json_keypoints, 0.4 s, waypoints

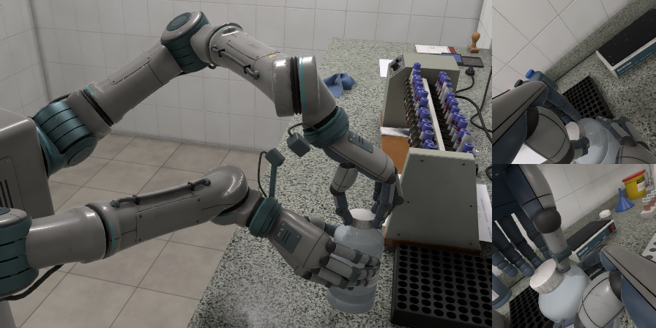R 609 308 99, 57 70 -43, 78 -63 1, 66, tips 11 4 123, 23 83 123, 5 86 123, -12 88 120, -27 82 106. L 611 306 162, 1 1 -100, -90 -44 -2, 29, tips 16 -27 123, 21 -68 123, 3 -74 124, -13 -68 120, -27 -69 108. Camera 818 -303 589, -49 73 -48, 83 56 0
{"right": {"points": [540.9, 223.7, 150.8, 575.4, 334.8, 98.9, 642.2, 281.3, 99.3], "thumb": [11.3, 4.1, 123.1], "index": [22.5, 83.4, 122.9], "middle": [4.8, 85.8, 123.1], "ring": [-12.3, 87.5, 119.6], "little": [-27.3, 81.7, 106.3]}, "left": {"points": [609.7, 304.6, 282.1, 589.5, 295.0, 161.7, 633.2, 316.3, 162.5], "thumb": [15.7, -27.1, 122.5], "index": [20.8, -67.6, 122.9], "middle": [3.4, -73.9, 124.2], "ring": [-13.1, -67.8, 119.9], "little": [-27.2, -69.5, 107.6]}}

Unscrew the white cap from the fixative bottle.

{"right": {"points": [542.4, 223.9, 149.8, 582.7, 330.3, 97.9, 638.0, 285.9, 98.3], "thumb": [14.5, 41.7, 115.1], "index": [20.7, 63.4, 121.1], "middle": [4.9, 76.4, 121.2], "ring": [-12.4, 82.9, 119.7], "little": [-27.3, 84.5, 105.2]}, "left": {"points": [611.3, 305.0, 280.8, 597.7, 298.5, 160.5, 628.1, 313.3, 161.0], "thumb": [14.6, -27.4, 121.4], "index": [20.7, -67.6, 123.7], "middle": [3.3, -64.8, 121.7], "ring": [-12.1, -64.0, 118.6], "little": [-27.2, -69.7, 107.6]}}
